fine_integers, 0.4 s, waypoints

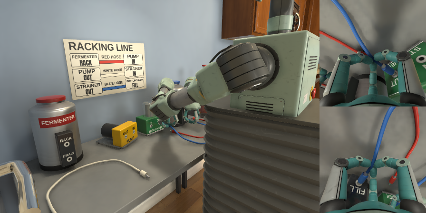R 475 -196 42, -7 0 -100, 4 100 0, 7, tips 0 -12 132, 9 6 131, -9 7 131. L 537 -43 47, -7 0 -100, 30 95 -2, 5, tips 0 12 132, 2 -8 129, -11 -4 131. Base. Camera -141 667 410, 71 -67 -24, -69 -72 -4
47542,-19575,4187,-636,-30702,-22,725,0,-1242,13162,933,615,13131,-902,676,13117,53719,-4346,4726,-4739,-30337,108,489,0,1156,13167,240,-765,12898,-1088,-447,13113,0,0,0

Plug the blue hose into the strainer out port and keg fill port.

49417,-19610,4222,-638,-31026,-23,0,0,-12,12246,-608,-335,11871,567,-365,11753,55464,-4230,4915,-4775,-30555,95,0,0,-119,12261,-590,302,11910,636,352,11761,-21,0,-1
